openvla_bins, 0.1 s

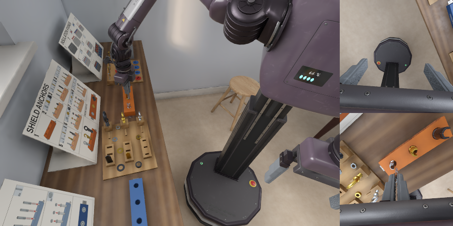R -208 -110 876, -5 67 74, 30 -70 65, 3. L 258 148 348, -5 66 75, -92 -32 23, 110. Base. Camera 730, 5 -66 -75

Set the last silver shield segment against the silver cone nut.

128 134 135 128 128 128 0 128 128 128 128 128 128 255 128 128 128
